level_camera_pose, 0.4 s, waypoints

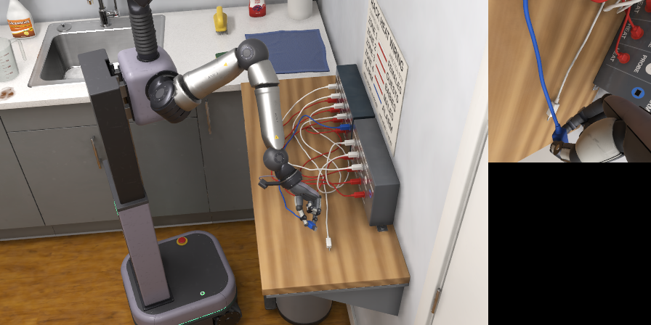R 117 1250 1102, 6 57 -82, 85 39 34, 4, tips 13 28 104, 13 52 105, 5 37 55, -8 34 49. Base. Camera 1328, -4 68 73, 100 5 0
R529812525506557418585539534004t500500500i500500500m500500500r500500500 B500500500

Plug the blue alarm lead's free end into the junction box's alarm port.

R536809531518535408562568538000t501508498i501493498m500500498r500501499
